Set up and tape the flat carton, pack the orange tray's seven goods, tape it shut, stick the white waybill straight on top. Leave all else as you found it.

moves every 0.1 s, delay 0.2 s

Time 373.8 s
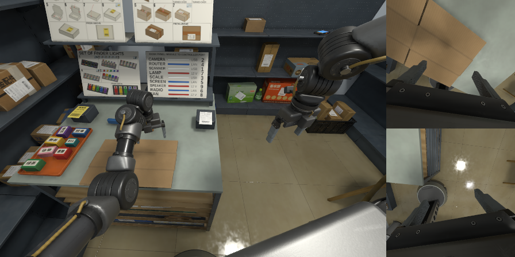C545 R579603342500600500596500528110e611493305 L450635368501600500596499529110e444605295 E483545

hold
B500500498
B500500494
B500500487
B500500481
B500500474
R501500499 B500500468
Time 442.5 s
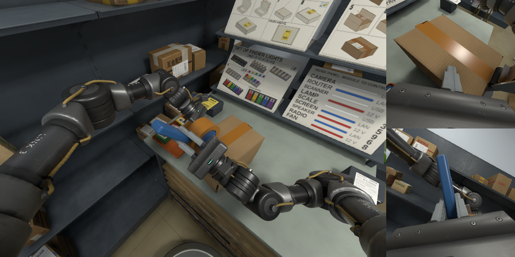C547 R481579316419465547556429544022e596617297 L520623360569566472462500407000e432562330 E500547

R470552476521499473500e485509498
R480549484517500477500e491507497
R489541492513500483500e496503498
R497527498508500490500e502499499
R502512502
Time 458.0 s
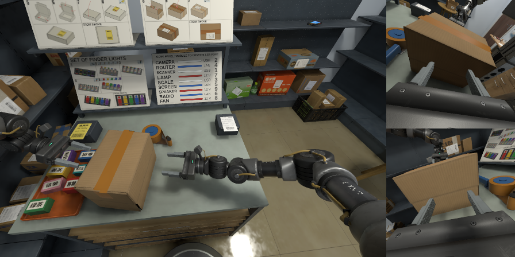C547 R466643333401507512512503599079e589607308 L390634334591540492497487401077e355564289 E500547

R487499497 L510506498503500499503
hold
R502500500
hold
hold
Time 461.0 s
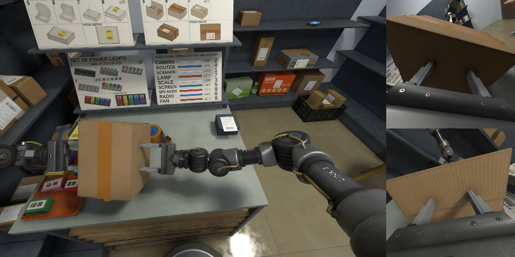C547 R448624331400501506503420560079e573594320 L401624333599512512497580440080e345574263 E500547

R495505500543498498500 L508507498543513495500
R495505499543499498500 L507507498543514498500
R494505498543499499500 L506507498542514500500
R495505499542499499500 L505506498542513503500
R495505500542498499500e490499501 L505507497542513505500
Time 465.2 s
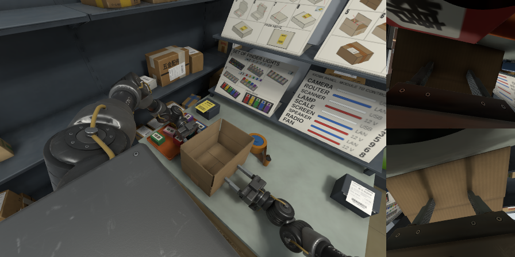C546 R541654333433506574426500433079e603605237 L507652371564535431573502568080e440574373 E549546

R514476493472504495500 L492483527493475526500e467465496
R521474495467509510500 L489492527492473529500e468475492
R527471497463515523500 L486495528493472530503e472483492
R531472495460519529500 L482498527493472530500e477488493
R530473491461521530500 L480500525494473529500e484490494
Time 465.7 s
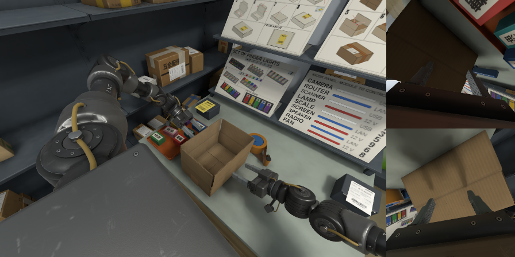C546 R550642330439540568421464450079e619579237 L503645384568557454531534588081e426559371 E549546

R530474486461523530500 L476502524495472529500e489488496
R529476483461524529500 L473503523497472529500e493489498
R529477479461526528500 L469505522498472529500
R528479476462528526500 L467506521499473528500
R527480471462530525500 L464507520500474527503
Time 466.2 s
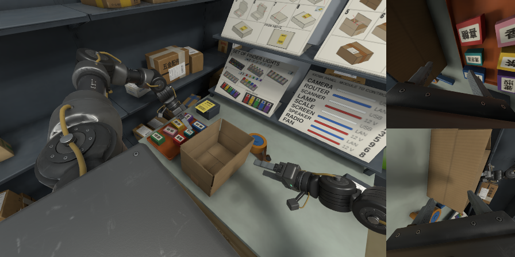C546 R564629323441553561448417521079e628567227 L490646396550584478468542585083e419554369 E549546

R527482467463531524500 L462507519502475527500
R527484462464533522500e513478470 L460507518504475528500
R526487457465535521500e513477467 L460510516505477527500e516499506
R525488453467537519500e512477464 L468522512505482521500e518505508
R524492449469538517500e511480461 L477534508504488514500
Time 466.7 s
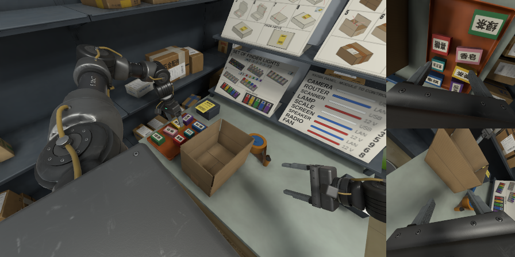C546 R577622308448566555503437578079e634561215 L473650405517598494425517564086e422553370 E549546

R523491447472540514500 L488526505
R522495443473542513500 L495512501501498503500
R520498439477543511500
R517500440481540509500
R510501460488526505500
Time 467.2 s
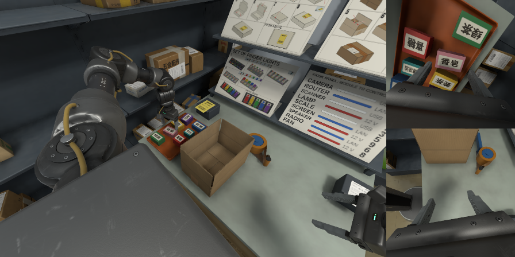C546 R589617279468581549575490566079e639548190 L465658408500600500415500552086e428555372 E549546

R504501483
hold
L500502502
hold
R500500499500500500500
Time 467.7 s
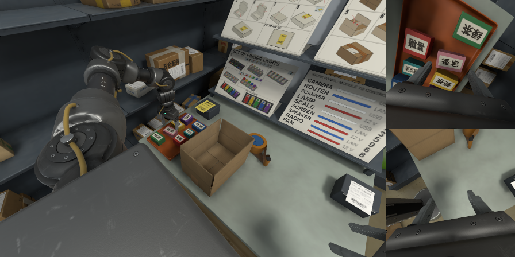C546 R592617268475585547588500547079e639546183 L465659408500600500415500552086e428555372 E549546

hold
L500499499
R500500501
hold
hold
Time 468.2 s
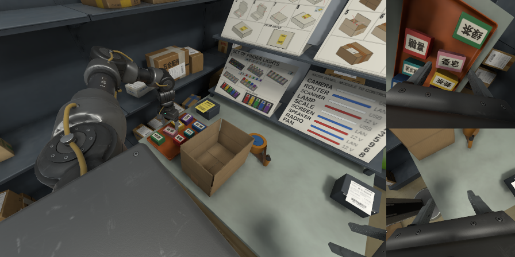C546 R592617268475585547588500547079e639546183 L465658408500600500415500552086e428555372 E549546

L500499499
hold
L500506499500501500500
L501518500e507511503
L502527499e509516502
L501529500
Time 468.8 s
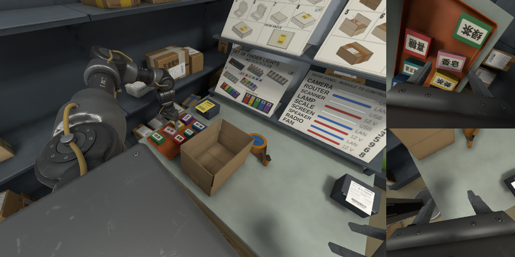C546 R592617269475585547588500547079e639546184 L465659408500600500415500552086e428555373 E549546

L500523500500501500500
hold
hold
L500499499
L500500499500500500477
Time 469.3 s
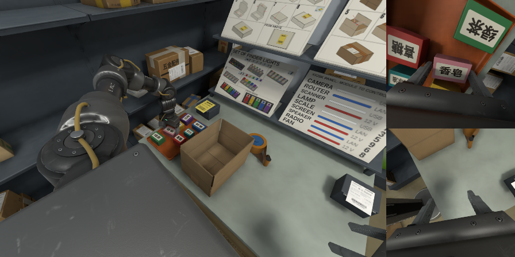C546 R592617269475585547588500547079e639546183 L466670408500600500415500553086e432561373 E549546

hold
hold
hold
hold
hold
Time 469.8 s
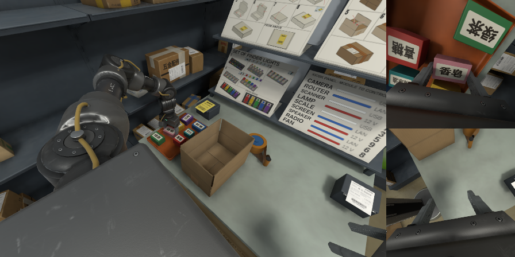C546 R592617269475585547588500547079e639546184 L466670407500600500415500553074e432561373 E549546

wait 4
L500501501
hold
hold
L500501501
hold
hold
L501480500
L503460499500501500500
L510447494500506499500
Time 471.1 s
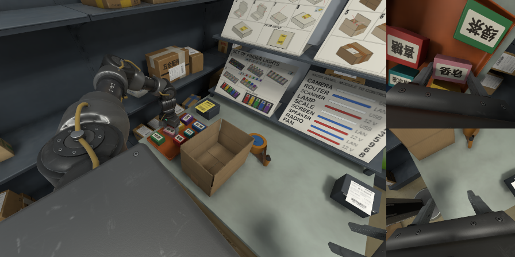C546 R592617269475585547588500547079e639546184 L466670408500600499415500553074e432560373 E549546

L518448486500513499500
L527449479501520498500
L534451474501524498500
L537453471501527498500
L537455468501530498500
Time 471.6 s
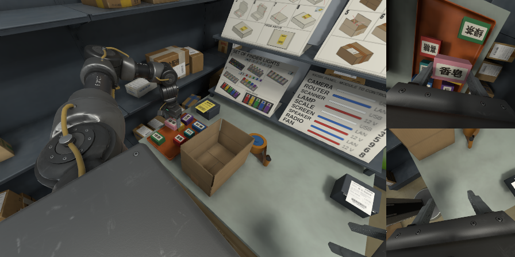C546 R592617269475585547588500547079e639546184 L474645402502600501428501569074e425551371 E549546

L535457465502531498500e510481502
L535458462503534498500e513474502
L534462459504536499500e518470502
Re500497500 L534466456506539500500e522469502
L533472452507543500500e527471502
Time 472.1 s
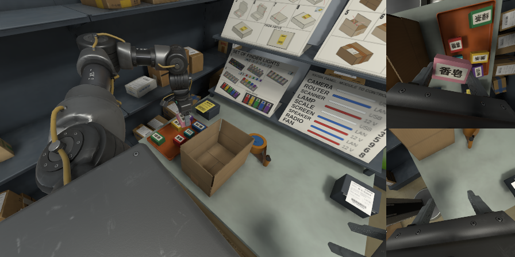C546 R592617269475585547588500547079e639546183 L491624385507600504473498596074e430540372 E549546

L531479448509547501500e532474503
L526492445510549502500e539481504
L520506446510549504500e548490505
L513527458505538505500e548508506
L507545472500525506500
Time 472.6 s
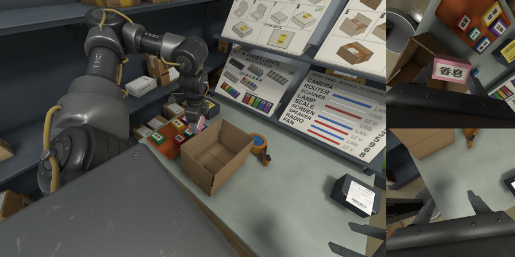C546 R592617269475585547588500547079e639545184 L506614360511599513548484586074e448529374 E549546

L501558486493512507500
L498563493490505507500
L497565498491501506500e513541504
L497564498494500504500
L498563499497500502500
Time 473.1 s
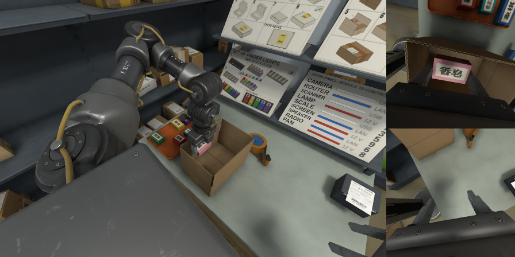C546 R592617268475585547588500547079e639545183 L508639349503600504574495567074e462546377 E549546

L500558499
L499546501
L499531501500499499510
L499515501
hold
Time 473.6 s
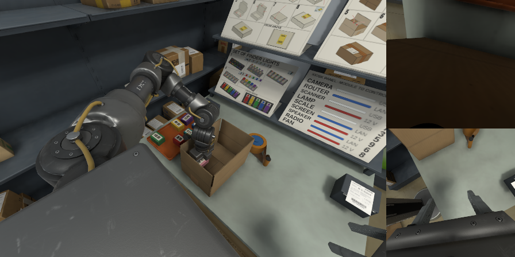C546 R592617269475585547588500547079e639545184 L508667349500600500574500567074e465563376 E549546

hold
hold
hold
hold
L500475500
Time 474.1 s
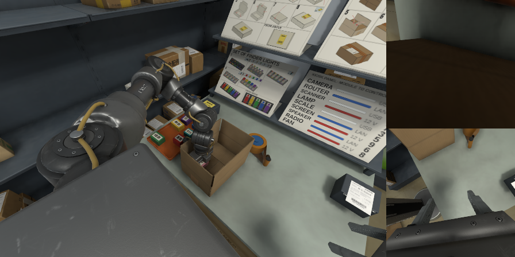C546 R592617269475585547588500547079e639545184 L508669350500600500574500567084e465564377 E549546

L501450499e495465503
Re500502500 L501435500501500500500e493455502
L500435500502500499500e490457500
L501435501506500496500e488457498
L502435504509499494500
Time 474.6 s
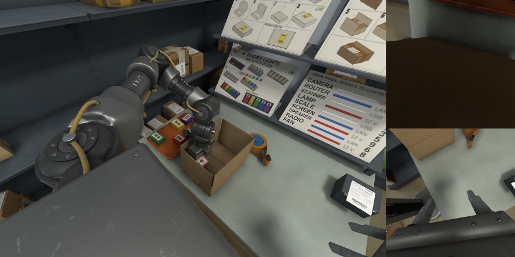C546 R592617269475585547588500547079e639545184 L508650349501600501574499567084e462549377 E549546

L502437508510496492500
L503441514508491492496e481454491
L502454529500477493500e467467491
L502468546492463493494e458488493
L500485557488457492500e458508496
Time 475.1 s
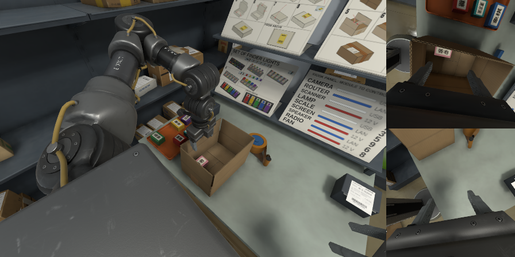C546 R592617269475585547588500547079e639545184 L509620354512598514566481572084e451529374 E549546

L497496563489457491500e467513497
L494507563491459492500
L491514560494462493496
L488520558497465494500
L485525557498467494500
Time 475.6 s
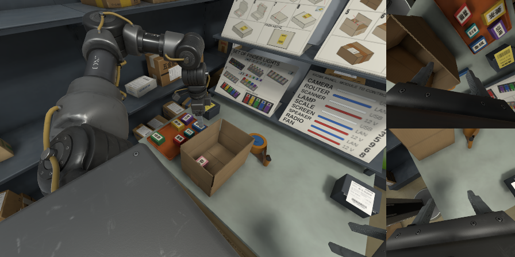C546 R592617268475585547588500547079e639545183 L508616382518598506500493600074e436535373 E549546

L482529555500470494500
L480533554501472494497
L478535551502474495500
L477536549502475496500e503515502
L476538546503477496500
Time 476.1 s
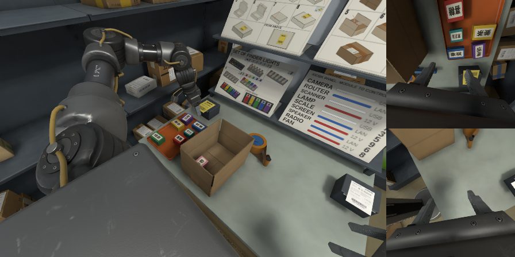C546 R592617268475585547588500547079e639545183 L500629410523596514449500586071e432545373 E549546

L477540542504479497500
L480548532504484498500
L487549521503490498500
L493535510502495499500
L498515502
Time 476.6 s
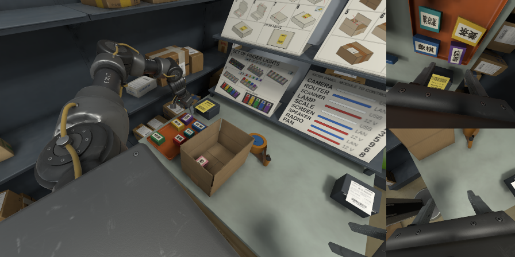C546 R592617269475585547588500547079e639545184 L489650431521594525422500563071e437555375 E549546

hold
L501499498
hold
hold
hold
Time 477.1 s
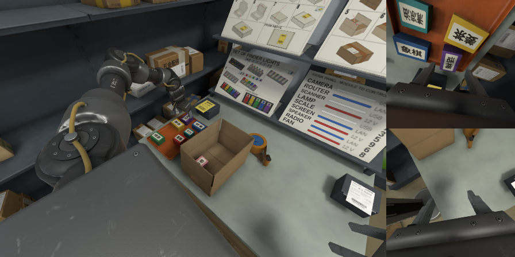C546 R592617269475585547588500547079e639545184 L488656432521594527420500560071e437557375 E549546

L501501500
hold
hold
hold
L501512500500501500500
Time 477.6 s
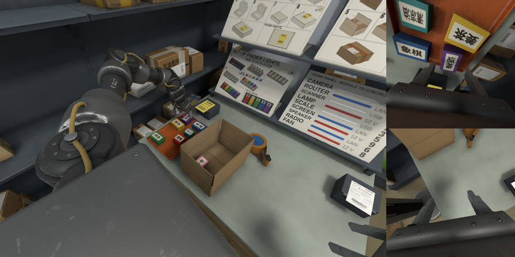C546 R592617269475585547588500547079e639545184 L488657432521594527420500560071e438557375 E549546

L502524500
L501531499
L501527500
L500518500
hold
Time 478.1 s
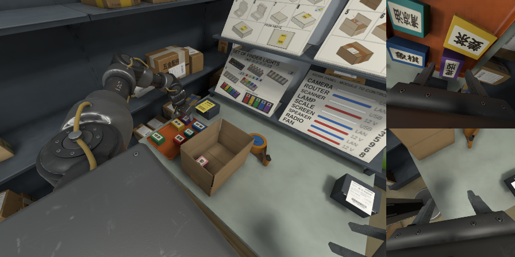C546 R592617269475585547588500547079e639545183 L488666432521594527421500561071e442563375 E549546

hold
L499499499500500500466
hold
hold
hold
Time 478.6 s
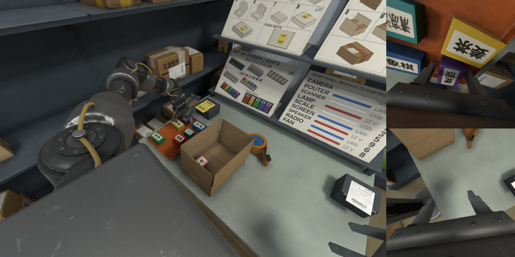C546 R592617269475585547588500547079e639545184 L488669432521594527421500561071e443564375 E549546

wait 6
L500499500
hold
hold
L500479499
L502458499500501500500
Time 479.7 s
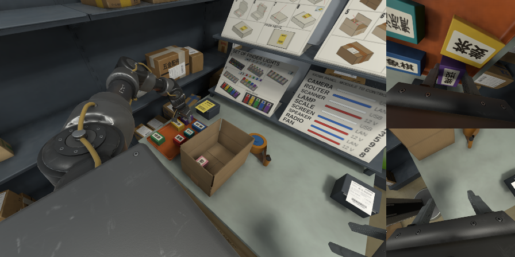C546 R592617269475585547588500547079e639545184 L488669432521594527421500561049e443564375 E549546

L509445495498506499500
L517443490497512499500
L525445482495519499500
L530447476495524498500
L531450468495528498500
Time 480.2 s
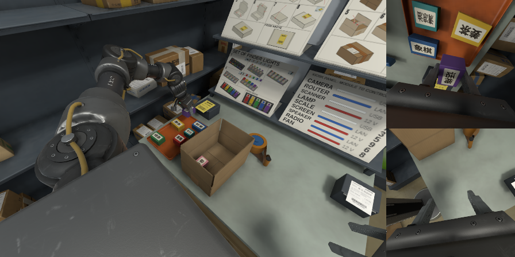C546 R592617269475585547588500547079e639545184 L494645429526594521431503572049e436552375 E549546

L530452462496530498500
L528456455498531497500
L527460450499532497500
L524467446501533497500
L522471442503533497500
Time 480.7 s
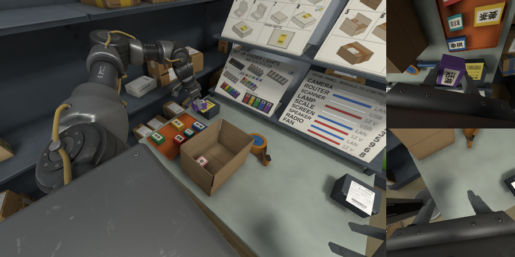C546 R592617269475585547588500547079e639545184 L508622409535594501474508596049e434542374 E549546

L518479439504532497500
L515484437506532496500e494493497
L512490435507531496500e496492497
L511494434508529496500e498496499
L508499434508527497500e503499501
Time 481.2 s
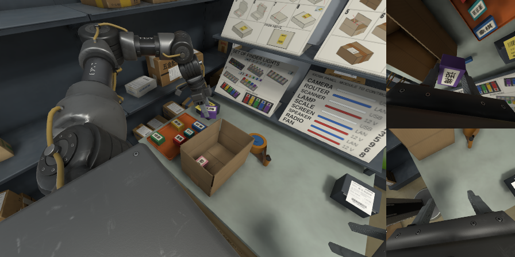C546 R592617269475585547588500547079e639545184 L517612379537592490529499596049e431538372 E549546

L507503435509526497500e510496502
L505507435509525497500
L503512438508523497500
L500525451504517500500
L499539466499511503500
